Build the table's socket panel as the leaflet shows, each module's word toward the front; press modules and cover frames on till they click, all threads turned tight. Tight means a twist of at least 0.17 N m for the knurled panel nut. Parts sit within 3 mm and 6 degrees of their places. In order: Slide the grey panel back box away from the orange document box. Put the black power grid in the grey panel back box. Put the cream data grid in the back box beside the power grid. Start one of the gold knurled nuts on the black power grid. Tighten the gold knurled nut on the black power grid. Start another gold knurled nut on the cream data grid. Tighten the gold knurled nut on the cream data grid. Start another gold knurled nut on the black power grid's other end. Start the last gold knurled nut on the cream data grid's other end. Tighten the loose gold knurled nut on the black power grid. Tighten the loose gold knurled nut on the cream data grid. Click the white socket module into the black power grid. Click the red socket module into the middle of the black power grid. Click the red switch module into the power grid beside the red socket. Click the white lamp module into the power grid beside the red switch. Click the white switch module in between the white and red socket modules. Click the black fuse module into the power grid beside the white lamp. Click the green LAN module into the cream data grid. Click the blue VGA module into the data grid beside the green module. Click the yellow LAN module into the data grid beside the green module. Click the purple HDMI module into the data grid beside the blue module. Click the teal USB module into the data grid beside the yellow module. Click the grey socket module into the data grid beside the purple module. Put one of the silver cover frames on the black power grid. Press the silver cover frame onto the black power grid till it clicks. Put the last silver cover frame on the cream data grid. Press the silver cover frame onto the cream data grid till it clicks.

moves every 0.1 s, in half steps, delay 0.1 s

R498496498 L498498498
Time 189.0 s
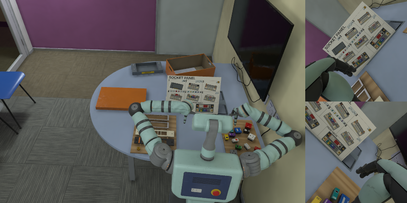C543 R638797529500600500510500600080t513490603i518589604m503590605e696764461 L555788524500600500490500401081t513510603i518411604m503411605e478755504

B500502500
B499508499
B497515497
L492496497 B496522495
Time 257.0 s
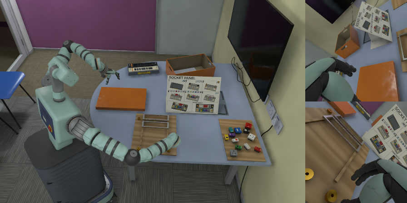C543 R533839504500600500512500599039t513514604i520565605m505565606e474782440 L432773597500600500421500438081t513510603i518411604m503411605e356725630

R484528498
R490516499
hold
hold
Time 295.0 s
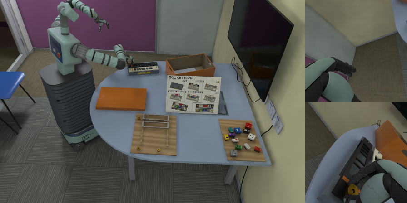C543 R449841749499600501600501501016t512523604i520550606m505552605e436790673 L388774793500600500423500437081t513510603i518411604m503411605e312725825

hold
hold
R498496498500498498500t503514496i499492497m500494498
R498496496500496498500t501505499i500497499m500498499
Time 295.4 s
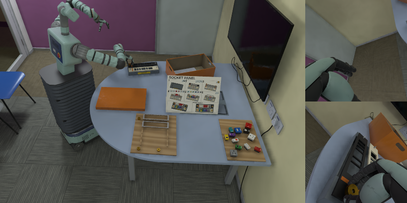C543 R449841749500600500600500494016t512523604i520550606m505552605e435791676 L388773793500600500423500437081t513510603i518411604m503411605e312725825

R498496496500494500500t500499500i500501500m500501500
R498496498500488500500t499499500i499501500m500501500
R498496498500472500500t499499500i499502500m500502500
R498496498500454500500t500498500i499502500m500502500
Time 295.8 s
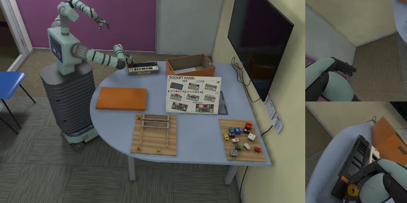C543 R449841749500600500600500506020t513520604i520552606m505554605e436790673 L388774793500600500422500437081t513510603i518411604m503411605e312725825

R498496498500428500500t500495500i500507500m500506500
R498496500500406500500t500491500i500513499m500509500e515464435
R498496500500396500500t500494500i500510499
R496496500500394500500t500499500m501505500
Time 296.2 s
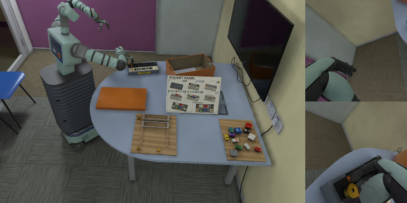C543 R449841749501600499576500564037t512513604i520563605m505562605e438784660 L388773793500600500422500437081t513510603i518411604m503411605e312725825

R496496500500394502500i500501500
R498496498502398502500
R498494500502404502500
R500494500502408500500
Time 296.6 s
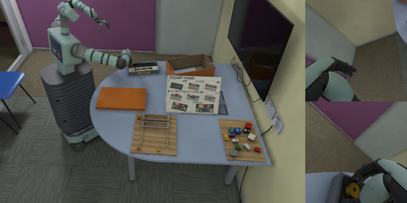C543 R448842748501600498519501598037t513514604i520564605m506564605e440776656 L388773793500600500423500437081t513510603i518411604m503411605e312725825

R502494500502406500500
R498492502502400502500
R496494502500394502500
R496496500500394502500
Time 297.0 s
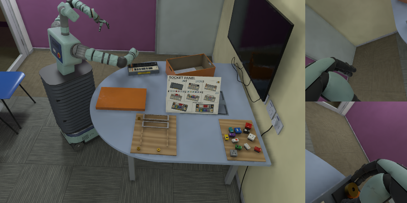C543 R448841748501600499448501585037t513515604i520564605m506564605e440777661 L388773793500600500423500437081t513510603i518411604m503411605e312725825

R494494499500394502500
R494494499500394500500
R496496500498394500500
R498496498496394498500
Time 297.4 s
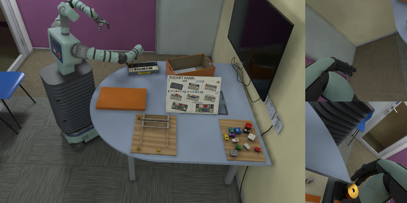C543 R448841748500600501402500522037t513515604i520564605m506564605e438781680 L388773793500600500423500437081t513510603i518411604m503411605e312725825

R498496498498394498500
R496496498498394498500
R496494498498394498500
R498494498496394498500e475492548
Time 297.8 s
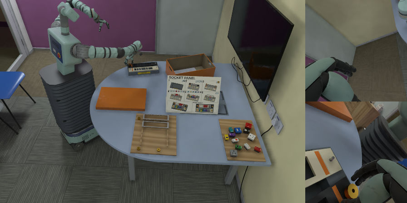C543 R448841748500600501416501446037t513515604i520564605m506564605e432780700 L388774793500600500423500437081t513510603i518411604m503411605e312725825

R500496498498394496500
R500496500498396496500t500501500m500499500e499488506
R500496498498396498500t500505500i500495500m500495500e508478497
R500496498498396500500
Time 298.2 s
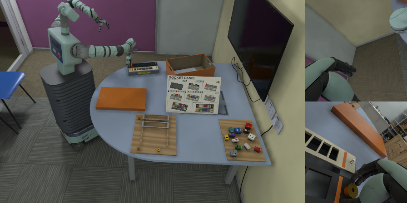C543 R449841748501600501481501402036t513515604i520564605m506564605e430778705 L388773793500600500423500437081t513510603i518411604m503411605e312725825

R498496498498410500500t500505500i500495500m500495500
R498496498500432500500t500504500i500495500m500495500
R500496498500460500500t500504500i500495500m500495500
Rt500504500i500495500m500494500
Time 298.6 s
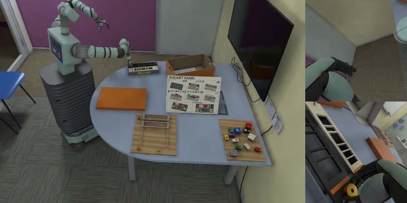C543 R449841748500600500541500409024t513520605i520557605m506557605e433779699 L388773793500600500422500437081t513510603i518411604m503411605e312725825

R498498498500502498500t500499500i500495500m500494500
R498498498500506500500i500495500m500497500
R498496498500518500500t500502499i500499500
R498496500500534500500t501510498i500498499m500496498
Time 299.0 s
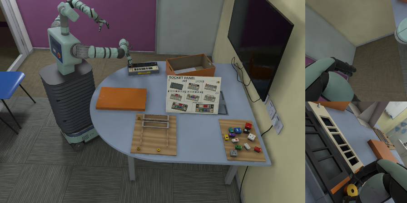C543 R449841748500600500540500408020t513520605i520553606m506553606e433779698 L388773793500600500423500437081t513510603i518411604m503411605e312725825

R498498500500554500500t502518496i499495498m499493497
R496496498502574500500t503521494i499492497m499491496
R496496496502588500500m499490496
R498496496500590500500i499491497
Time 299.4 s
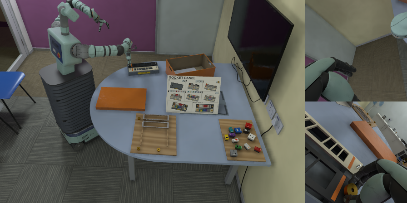C543 R448841748501600500494500400016t512523604i520552605m505552605e431776704 L388774793500600500423500437081t513510603i518411604m503411605e312725825

R498496498500590500500t503519494i498491497
R498496498502590500500
R498496496502592500500
R496498496500590500500e511518471
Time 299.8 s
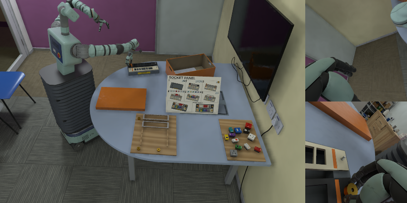C543 R448841748501600500432501427016t512523604i520553605m505552605e430775707 L388773793500600500422500437081t513510603i518411604m503411605e312725825

R496498498500590500500e517530453
R496496498502590500500
R496496496502590500500
R498496498502590500500
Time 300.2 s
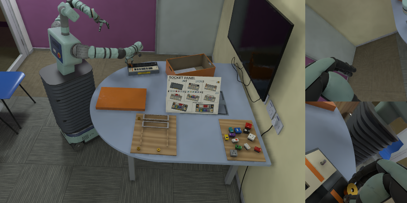C543 R448841748501600499400501496016t512523604i520552605m505551605e436779692 L388774793500600500422500437081t513510603i518411604m503411605e311725825

R498496498502592500500
R498496498502592500500
R498496498504590500500
R498496498504590500500
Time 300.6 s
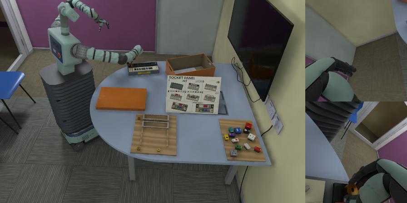C543 R448841749501600499416501554016t512523604i520552605m505551605e439780677 L388773793500600500422500437081t513510603i518411604m503411605e311725825

R498496498502590500500
R498498498502590498500
R498498498502590498500
R498498498502588500500
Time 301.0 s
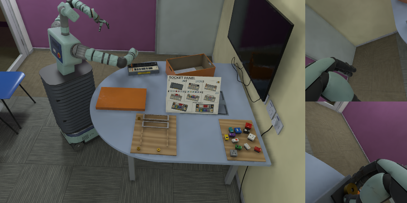C543 R448841749501600499478501598016t512523604i520553605m505551605e441776659 L388773793500600500423500437081t513510603i518411604m503411605e311725825

R496498498502584500500
R496498500502584500500
R496498500502586498500
R498496500502588498500
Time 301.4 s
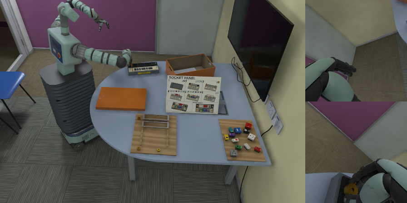C543 R449841749499600499534501594016t512523604i520553605m505552605e441774656 L388774793500600500422500437081t513510603i518411604m503411605e312725825

R498496500500590498500
R498496500500592498500e493534548
R498496500500592496500
R498496500500590496500
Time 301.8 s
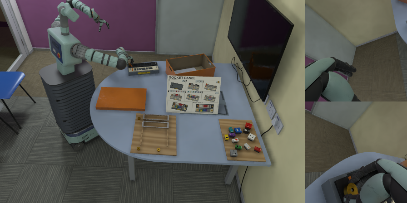C543 R449841748499600501586501551016t513523604i520553605m505551605e439782661 L388773793500600500422500437081t513510603i518411604m503411605e312725825

R500496500498582498500
R500496500498564498500e492516557
R498496500498542498500
R500496500498518498500
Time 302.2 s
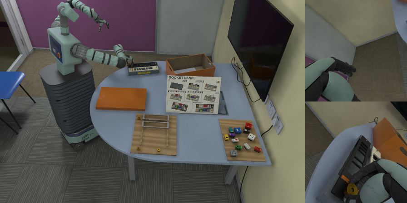C543 R449841748500600501600500498016t512523604i520552605m505551605e437787674 L388774793500600500423500437081t513510603i518411604m503411605e312725825

R500496500
hold
hold
R500496500500496500500t502511497i499495498m500495498
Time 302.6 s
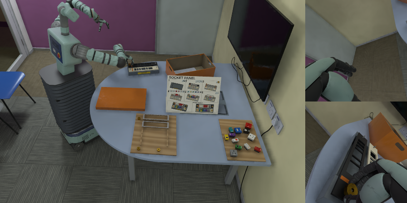C543 R449841748500600500600500493016t512523604i520552605m505551605e437788676 L388773793500600500423500437081t513510603i518411604m503411605e312725825

R498496500500494500500t500501500i500499500m500499500
R498496500500494498500t500499500i500501500m500501500
R498496500500490498500t500499500i500502500m500502500
R498496500498472500500t500499500i500502500m500502500
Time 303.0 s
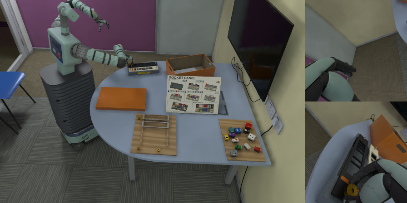C543 R449841748501600501600499498020t512520605i520554605m505553606e437788675 L388774793500600500423500437081t513510603i518411604m503411605e312725825

R498496500498452500500t500498500i500503500m500503500
R498496500500426500500t500493499i500508500m500510499
R498498500500406500500t501493500i500508500m500512499e511468433
R496498498500396500500t501496500i500507500m500508500
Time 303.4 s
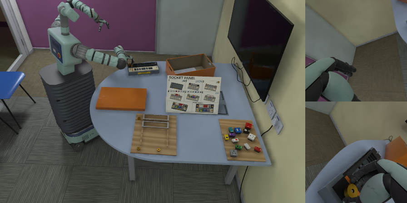C543 R449841749500600499592500540030t512517604i520559605m505559605e438786668 L388774793500600500422500437081t513510603i518411604m503411605e312725825

R496496498500394500500m501503500
R496496500500394502500
R496496500500396502500e513440493
R500494498502404502500
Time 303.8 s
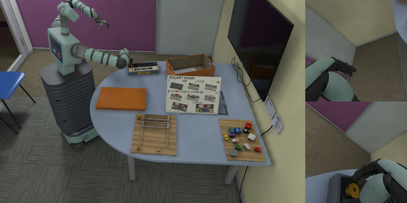C543 R448842748501600498535502594038t513514604i520564605m506564605e440777657 L388773793500600500423500437081t513510603i518411604m503411605e312725825

R502494498502414502500
R500494500502412502500e498528524
R496494502500402502500
R494496499500396502500
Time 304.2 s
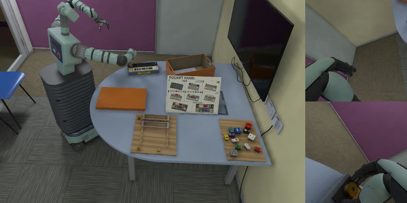C543 R448841748502600499458501591038t513514604i520564605m506564605e441775662 L388773793500600500423500437081t513510603i518411604m503411605e312725825

R496496500500394502500
R496496500500394502500
R494496499498394500500
R496496500498394498500
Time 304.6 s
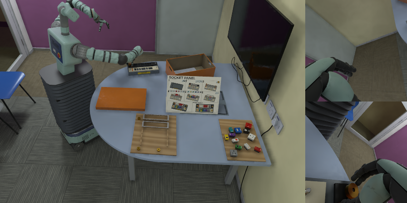C543 R448842748500600501406500533037t513514604i520564605m506564605e439780680 L389774793500600500423500437081t513510603i518411604m503411605e312725825

R498496498498394498500
R496496498496396498500
R496496498496394496500
R498494496496394496500
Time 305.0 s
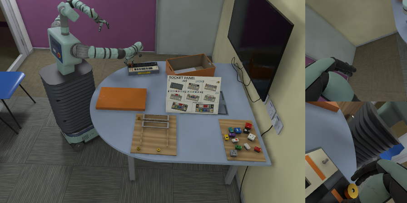C543 R448842748500600502406500465037t513514604i520564605m506564605e434779696 L388773793500600500423500437081t513510603i518411604m503411605e312725825

R500494496496394496500
R500496498496394496500
R500496498496396496500e499490510
R500494498498394498500t500506500i500495500m500495500e511480495
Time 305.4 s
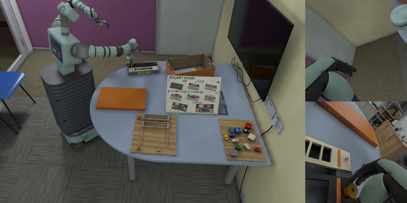C543 R448841748500600501469501405037t513514604i520564605m506564605e430778705 L388774793500600500422500437081t513510603i518411604m503411605e312725825

R502496496498394498500e514488481
R500496498498408498500i500495500m500495500
R498496498498430500500t500504500i500496500m500495500
R500496498500456500500t500504500i500496500m500495500
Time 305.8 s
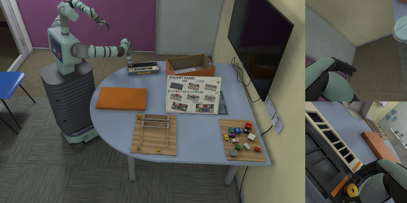C543 R449841748501600500531500405027t513520604i520559605m506559605e432777701 L388773793500600500422500437081t513510603i518411604m503411605e311725825

R500498500500484500500t500499500i500496500m500495500
R498498498500502500500i500495500m500495500
R498498498500506500500i500495500m500495500
R498496498500516500500i500495500m500495500
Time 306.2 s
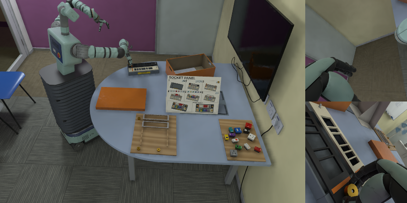C543 R449841748501600500542500409022t513519605i520554605m506553605e433779698 L388774793500600500423500437081t513510603i518411604m503411605e312725825

R496496498500532500500i500495500m500501500
R496496498502552500500t500504499i500499499m499498499
R496496500502574500500t501511498i499497499m499495498
R496496500500586500500t501517496i499494498m499491497
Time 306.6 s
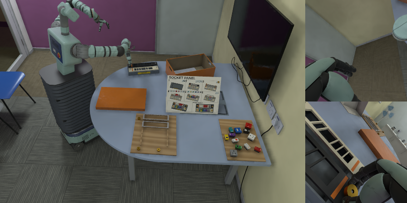C543 R449841748500600500512500401019t513520604i520551605m505553605e432776702 L388773793500600500423500437081t513510603i518411604m503411605e312725825

R496496500500590500500t502519495i498491497m500490496
R496496498502590500500t501517495
R496496498502590500500t501517495i498489496m500488495
R496496500500590500500m499488495
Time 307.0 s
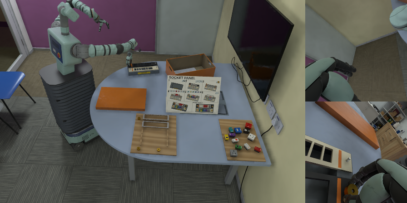C543 R448841748501600500439501421016t513523604i520551605m506553606e430775707 L388773793500600500422500437081t513510603i518411604m503411605e312725825

R496496500500588500500e511518475
R496496500502588500500e519530452
R498496500502590500500
R498496500502590500500
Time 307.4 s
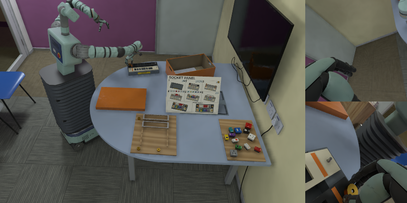C543 R448841748501600500405501469016t513522604i520550605m506552606e433778700 L388773793500600500422500437081t513510603i518411604m503411605e312725825

R498496500502590500500
R498496500502590500500
R500496500502590500500
R500496500502590498500
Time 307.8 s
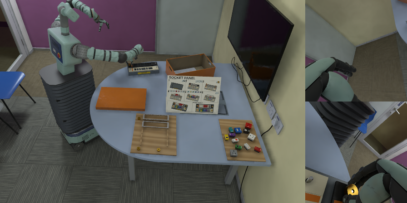C543 R448841748501600499407501537016t513522604i520550605m506552606e438780682 L388773793500600500422500437081t513510603i518411604m503411605e311725825

R500496500502590498500
R500496500502590500500
R502496498502590498500t500518494i498491497
R502498498502590498500e505462454
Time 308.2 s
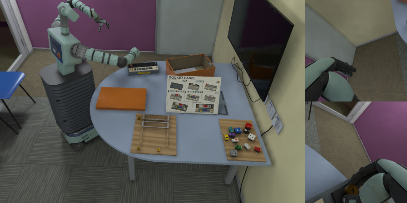C543 R448842749500600499452501588016t513522604i520550605m506552606e440779665 L388773793500600500423500437081t513510603i518411604m503411605e311725825

R500498496502586498500
R500498496502584498500
R498498498502584498500
R498498498502586498500
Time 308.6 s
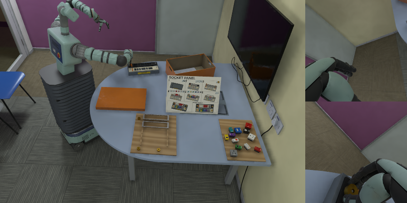C543 R448842749500600499517501599016t513523604i520551605m505552606e441772657 L388774793500600500423500437081t513510603i518411604m503411605e312725825

R500496498502588498500
R500496496500590498500
R500496496500592498500
R500496496500592498500
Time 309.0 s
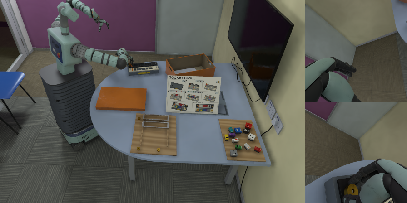C543 R449842749499600500575500566016t513522604i520550605m506552606e440779659 L388774793500600500423500437081t513510603i518411604m503411605e312725825

R498496496498590498500
R498496496498582498500e489526569
R498496498498566496500
R498496498498544498500t499516495i499491497m499489495
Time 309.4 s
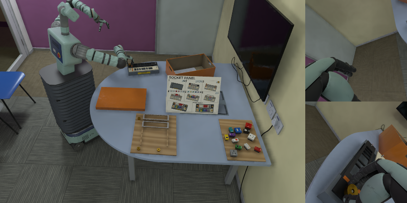C543 R449842749500600501600500508016t513522604i520550605m506552606e438786671 L388774793500600500423500437081t513510603i518411604m503411605e312725825

R498496498498520498500t498512497i499494498m499491496
Rt499513497i499493498
R496496496500500500500t499516496m500490496
Rt500518495i499492497m500489495
hold
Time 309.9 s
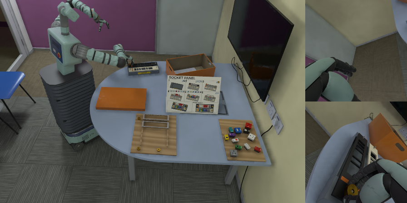C543 R449842749501600501600499493016t512522604i521550605m506552606e436788676 L388774793500600500423500437081t513510603i518411604m503411605e312725825

Rt500511497i499495498m499493497
R498496498500496500500t500502500i499500500m500499500
R498496498500494500500t500499500i499501500m500501500
R496496498500492500500t500499500i500502500m500502500
R496498498500486500500t499498500i500502500m500502500
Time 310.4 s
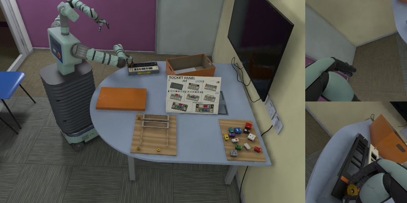C543 R449841749501600501600499496019t513520605i520552606m506554606e437788676 L388773793500600500422500437081t513510603i518411604m503411605e312725825

R498496498498468500500t499497500i500502500m500502500
R498496500498446500500t500493500i500510500m500508500
R498498500500420500500t500493499i500512499m500510499
R498498500500402500500t500496500i500509500e513464433
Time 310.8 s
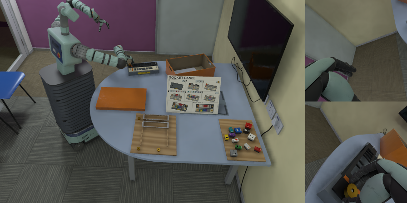C543 R449842749500600499596500527030t512516605i520558606m506559606e438786670 L388773793500600500422500437081t513510603i518411604m503411605e312725825

R498496498502396500500t500499500m500503499
R496496498502396502500t500501500
R496496500500396502500
R498496500500400502500
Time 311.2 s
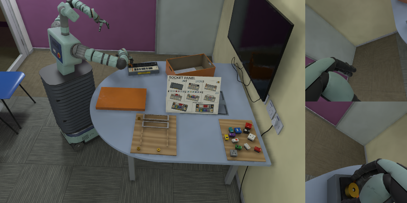C543 R448842748501600499549501587038t512514604i520565606m505564605e440778658 L388773793500600500423500437081t513510603i518411604m503411605e312725825

R500496500502408502500
R502494500502414500500e501504514
R500494500500408500500
R496496498500400502500
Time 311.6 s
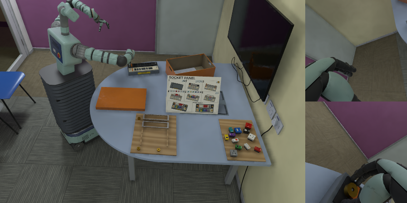C543 R449842748502600499472502596037t512514604i520565606m505564605e441774660 L388773793500600500423500437081t513510603i518411604m503411605e312725825

R494496499502396502500
R494496499500396502500
R496496500498396502500
R496496500498394500500
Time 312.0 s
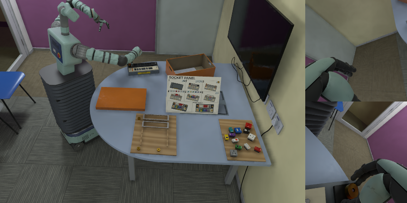C543 R448842748500600501412500548037t512514604i520565606m505564605e439780676 L388773793500600500423500437081t513510603i518411604m503411605e312725825

R496496498498394498500
R496496498498396498500
R498496498496396498500
R498496498496394496500
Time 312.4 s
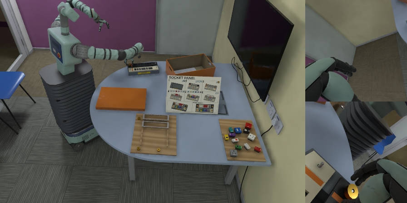C543 R448842748500600502402500481037t512514604i520565606m505564605e435780692 L388773793500600500423500437081t513510603i518411604m503411605e312725825

R498496498496396496500
R500494496496396496500e477488546
R500496496496394498500
R500494498498396498500t500502500i500497499m500499500e500494504
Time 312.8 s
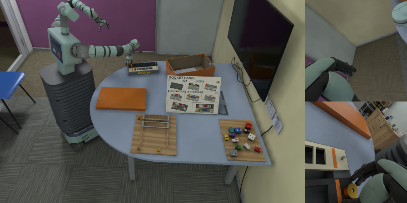C543 R448842748500600501445501417037t512514604i520565606m505564605e430779705 L388773793500600500423500437081t513510603i518411604m503411605e312725825

R500496498498396498500t500505500i500493499m500495500e511492489
R500496498498398498500e514490479
R500496498500414498500t500504500m500495500
R498496498500438500500t500504500i500496500m500495500
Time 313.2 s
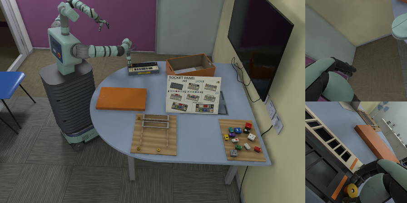C543 R449841748500600500519500402028t512518604i520559605m505560605e432777703 L388773793500600500422500437081t513510603i518411604m503411605e312725825

R498498498500466500500m500495500
R500498498500492500500t500504500i500497500m500495500
R500498498500504500500t500499500i500496500m500495500
R498496498500508498500m500495500
